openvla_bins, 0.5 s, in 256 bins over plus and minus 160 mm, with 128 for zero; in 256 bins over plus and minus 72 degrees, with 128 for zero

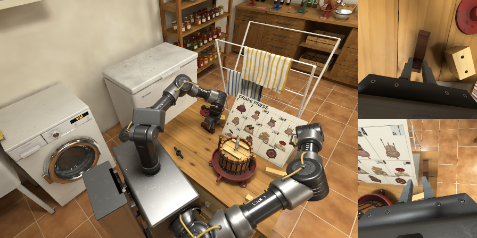R 613 140 1035, 29 30 91, 88 29 -38, 24. L 216 49 1389, -7 62 78, 77 -47 44, 24. Base. Camera 1825, -6 -73 -68

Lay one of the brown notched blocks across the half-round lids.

163 185 195 133 143 138 56 128 128 128 128 128 128 56 128 128 128
